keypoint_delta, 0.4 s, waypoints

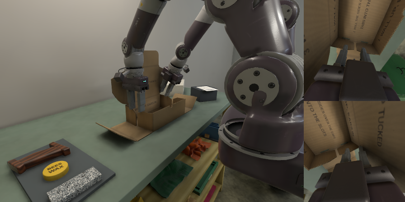R 61 191 776, -34 90 28, -66 -44 61, 28. L -65 200 572, 1 100 1, 77 0 -64, 41. Base. Camera 285, -1 30 96, 100 2 0

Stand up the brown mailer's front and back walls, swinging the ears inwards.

R540491542499502483525505514 L502505500501500497494499503 B500500500
